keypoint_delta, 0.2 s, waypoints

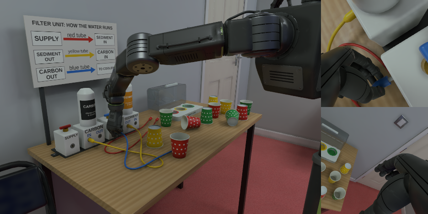R 579 -155 1180, 0 100 0, -54 0 84, 81, tips 13 -10 103, 18 89 104, 3 90 105, -11 90 102, -24 88 86. L -178 373 927, 28 79 55, 41 -62 67, 9, tips 12 -29 105, 20 -50 105, 5 -50 105, -8 -36 47, -18 -35 43. Base. Camera 418, 0 27 96, 100 -1 0

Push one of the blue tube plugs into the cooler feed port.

R500500500 L498500501497506495504495507t502482493i498508497m499508496r500500500l501501501 B500500500
